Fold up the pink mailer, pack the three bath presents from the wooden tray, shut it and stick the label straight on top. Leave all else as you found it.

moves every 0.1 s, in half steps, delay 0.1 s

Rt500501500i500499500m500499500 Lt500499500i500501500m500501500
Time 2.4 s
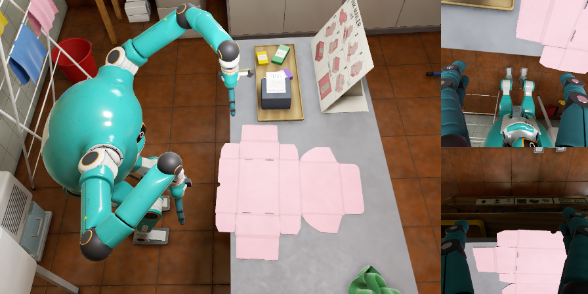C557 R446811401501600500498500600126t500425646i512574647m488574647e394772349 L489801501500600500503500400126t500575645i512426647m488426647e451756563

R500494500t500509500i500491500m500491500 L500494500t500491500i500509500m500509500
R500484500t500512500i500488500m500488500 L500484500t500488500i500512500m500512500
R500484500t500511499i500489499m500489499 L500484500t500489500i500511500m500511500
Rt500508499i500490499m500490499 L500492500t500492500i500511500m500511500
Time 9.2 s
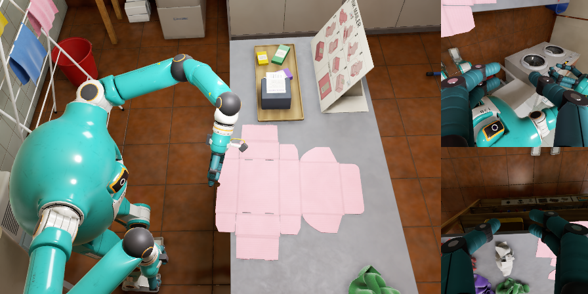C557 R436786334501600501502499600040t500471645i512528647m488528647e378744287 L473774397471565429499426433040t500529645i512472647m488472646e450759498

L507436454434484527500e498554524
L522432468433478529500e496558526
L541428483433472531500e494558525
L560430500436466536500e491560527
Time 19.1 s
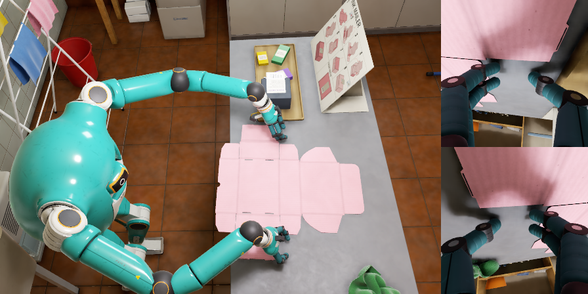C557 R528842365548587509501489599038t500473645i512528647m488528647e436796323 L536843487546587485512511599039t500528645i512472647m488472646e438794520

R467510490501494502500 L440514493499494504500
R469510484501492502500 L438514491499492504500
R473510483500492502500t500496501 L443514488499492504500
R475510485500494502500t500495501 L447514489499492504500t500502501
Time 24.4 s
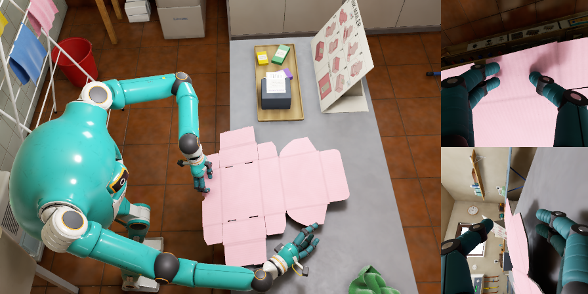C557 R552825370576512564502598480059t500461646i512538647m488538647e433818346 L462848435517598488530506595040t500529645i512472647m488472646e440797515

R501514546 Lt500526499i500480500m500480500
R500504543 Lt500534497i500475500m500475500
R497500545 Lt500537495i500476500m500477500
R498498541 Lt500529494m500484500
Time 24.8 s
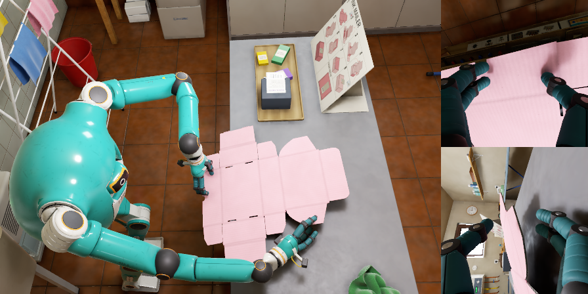C557 R552827380576513564500598480059t500461646i512538647m488538647e433820350 L462848435517598488530506595092t500558644i512449647m488449647e440797515

R498494534 Lt500516496
R496492524 L502498500
R497494512 L502480500t500499501
L502458499499500498500t500496502
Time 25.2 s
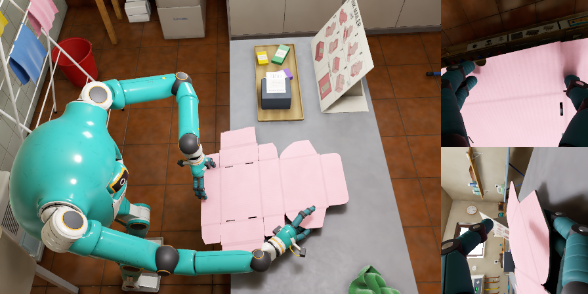C557 R551826386576513564500598480059t500461646i512538647m488538647e432821352 L462847435517598488530506595125t500579640i512437647m488438647e440796515

L512448495498496493500t500489505
L529450491499490485500t500488505
L554464480498482475500t500490503
L575480471495476464500t500494501
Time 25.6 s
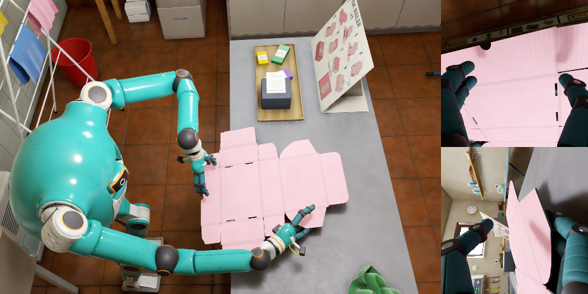C557 R551825386576513564500598480059t500461646i512538647m488538647e432821352 L467837433525596488526505597114t500568645i512437647m488437647e443791512

L584488469494472459500
L588488468494470457500
L587490466494470457500
R500500500 L582492469494472459500
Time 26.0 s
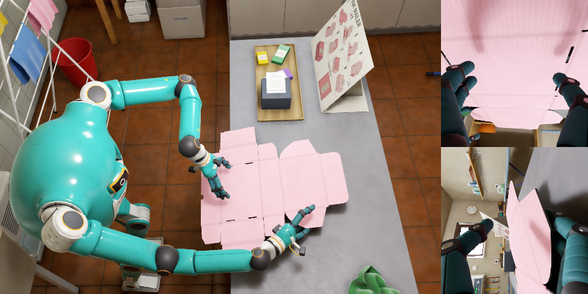C557 R551825386576513564500598480059t500461646i512538647m488538647e432821352 L486834427554584493506504600109t500564645i512437647m488437647e446793503

L550494481495482472500
L516498494
hold
L500502500
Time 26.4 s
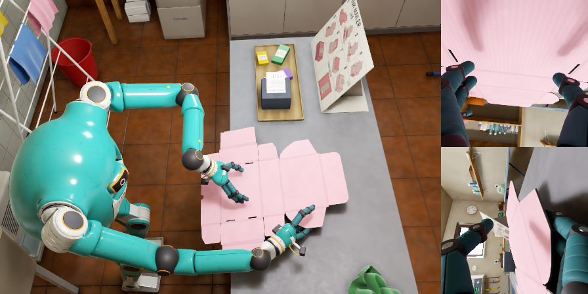C557 R551825386576513564500598480059t500461646i512538647m488538647e432821352 L495832424567574497496507600109t500564645i512437647m488437647e447795499

L500504500
L500516500501500494500
L500532500499500485500
L498536500499500485500
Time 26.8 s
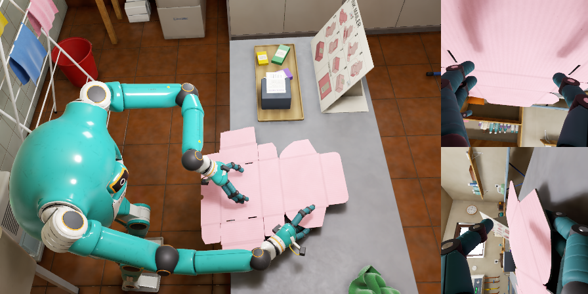C557 R551825386576513564500598480059t500461646i512538647m488538647e432821352 L495835424569572498496507600109t500564645i512437647m488437647e446797499

L498530500500498490500
L500524500500500494500
L500522500
L500522502e500506500
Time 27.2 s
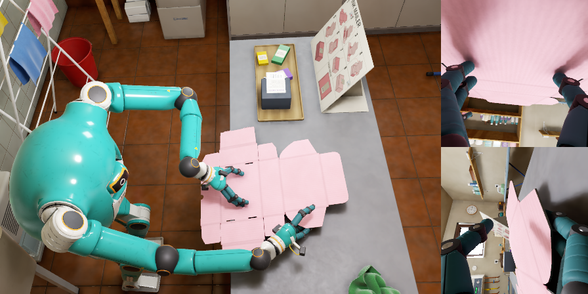C557 R551825386576513564500598480060t500461646i512538647m488539647e432821352 L495841423574567497497507600109t500564645i512437647m488437647e444801499

R500500502498500500500 L498524500e500506500
R500502506479486501500m500497500 L498520501
R499500512461472501500 L498514501
R489490510457468491500m500495500
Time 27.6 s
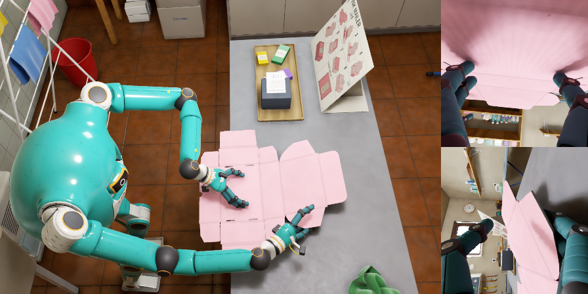C557 R551826388569523569503594466061t500461646i512538647m488541647e435816350 L495842423575566498497507600110t500564645i512437647m488437647e444801499

R480482507463468483500m500495500
R472472505469468476500m500495500
R468466504472466472500i500499500m500495499
R462470505473462467500
